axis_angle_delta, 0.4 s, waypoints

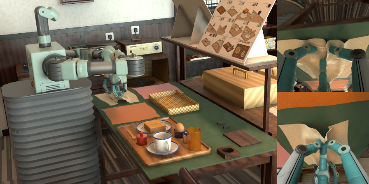R 399 -17 45, 5 26 -97, -77 62 13, 0, tips 0 -7 148, 7 6 148, -4 3 147. L 413 149 16, -3 -26 -97, 92 36 -13, 31, tips 0 24 144, 20 -12 144, -21 -12 145. Base. Camera -202 -2000 702, 32 90 -30, 93 -36 -6

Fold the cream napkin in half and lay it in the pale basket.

right position: 0.0 0.0 0.0; thumb: 0.0 0.9 -0.4; index: -1.0 -0.8 -0.6; middle: 0.8 -0.6 -0.5
left position: 0.2 -0.3 -0.1; rotation: -0.07 0.90 0.44 0.1; gripper: 5.8; thumb: 0.0 1.6 0.4; index: 1.3 -0.7 0.3; middle: -0.9 -0.5 0.2
base: 0.0 0.0 0.0
